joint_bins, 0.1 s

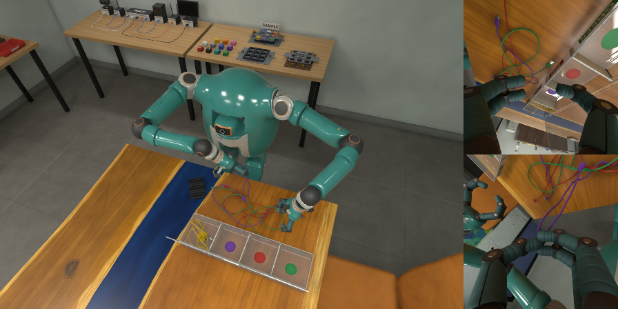R joints 91 36 -71 111 -81 44 28, 319 162 1002, -21 72 -66, -57 -64 -52, 0, tips 0 -6 130, 12 3 131, -12 1 130. L joints 43 83 -32 99 105 -78 -132, 432 355 915, 1 -38 -93, 91 40 -15, 43, tips 0 31 130, 12 -29 131, -12 -29 131. Torso joints 471. Base. Camera 1052 434 2017, -60 -28 -75, -38 93 -4

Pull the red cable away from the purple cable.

128 128 128 128 128 128 128 0 128 128 128 128 128 128 128 128 128 128 128 128 128 128 128 128 86 128 128 128 128 128 128 128 128 128 128 128 128 128
